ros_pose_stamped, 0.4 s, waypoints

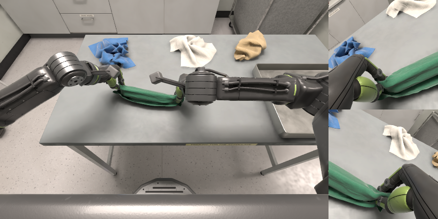R 427 -51 866, 4 17 -98, 98 -19 0, 0, tips 15 37 125, 25 48 125, 6 50 125, -10 43 56, -22 42 51. L 466 162 864, -3 -18 -98, -98 19 0, 0, tips 8 -54 118, 25 -48 125, 6 -67 123, -10 -43 56, -22 -42 51. Base. Head 0 58. Camera 91 1 1326, 53 0 -85, 0 -100 0
right_pose: {position: {x: 0.4270, y: -0.0507, z: 0.8661}, orientation: {x: -0.769, y: -0.633, z: -0.069, w: 0.054}}
right_gripper: {position: 0.0000}
right_thumb: {thumb_x: 0.0148, thumb_y: 0.0373, thumb_z: 0.1254}
right_index: {index_x: 0.0253, index_y: 0.0484, index_z: 0.1252}
right_middle: {middle_x: 0.0058, middle_y: 0.0499, middle_z: 0.1251}
right_ring: {ring_x: -0.0100, ring_y: 0.0434, ring_z: 0.0557}
right_little: {little_x: -0.0217, little_y: 0.0417, little_z: 0.0511}
left_pose: {position: {x: 0.4665, y: 0.1615, z: 0.8642}, orientation: {x: 0.635, y: -0.767, z: 0.058, w: 0.070}}
left_gripper: {position: 0.0000}
left_thumb: {thumb_x: 0.0076, thumb_y: -0.0542, thumb_z: 0.1184}
left_index: {index_x: 0.0247, index_y: -0.0482, index_z: 0.1251}
left_middle: {middle_x: 0.0056, middle_y: -0.0666, middle_z: 0.1227}
left_ring: {ring_x: -0.0099, ring_y: -0.0429, ring_z: 0.0555}
left_little: {little_x: -0.0219, little_y: -0.0422, little_z: 0.0509}
base: {forward: 0.0000, left: 0.0000, turn_left: 0.000}
head: {pan: 0.000, tilt: 1.012}

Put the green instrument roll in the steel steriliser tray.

right_pose: {position: {x: 0.4271, y: -0.0511, z: 0.8696}, orientation: {x: -0.769, y: -0.633, z: -0.065, w: 0.054}}
right_thumb: {thumb_x: 0.0197, thumb_y: 0.0764, thumb_z: 0.1057}
right_index: {index_x: 0.0173, index_y: 0.0306, index_z: 0.1168}
right_middle: {middle_x: 0.0046, middle_y: 0.0346, middle_z: 0.1155}
right_ring: {ring_x: -0.0101, ring_y: 0.0437, ring_z: 0.0554}
right_little: {little_x: -0.0211, little_y: 0.0410, little_z: 0.0513}
left_pose: {position: {x: 0.4679, y: 0.1628, z: 0.8686}, orientation: {x: 0.635, y: -0.768, z: 0.060, w: 0.069}}
left_thumb: {thumb_x: 0.0184, thumb_y: -0.0728, thumb_z: 0.1081}
left_index: {index_x: 0.0174, index_y: -0.0305, index_z: 0.1160}
left_middle: {middle_x: 0.0059, middle_y: -0.0610, middle_z: 0.1208}
left_ring: {ring_x: -0.0103, ring_y: -0.0426, ring_z: 0.0558}
left_little: {little_x: -0.0212, little_y: -0.0413, little_z: 0.0516}
base: {forward: -0.0001, left: -0.0003, turn_left: 0.000}
